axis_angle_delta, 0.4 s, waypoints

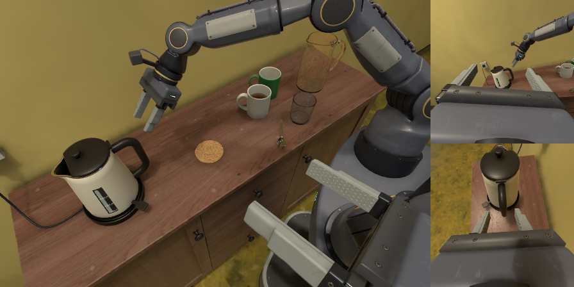R 632 181 1039, 26 62 -74, 92 -39 0, 55. L 220 321 1264, 97 -24 -7, -24 -89 -39, 110. Camera 211 463 1498, 37 -52 -77, -85 -53 -5

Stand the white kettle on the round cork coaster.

right position: 3.5 7.6 -9.0
left position: 0.0 0.0 0.0; rotation: 0.54 -0.84 0.09 0.1
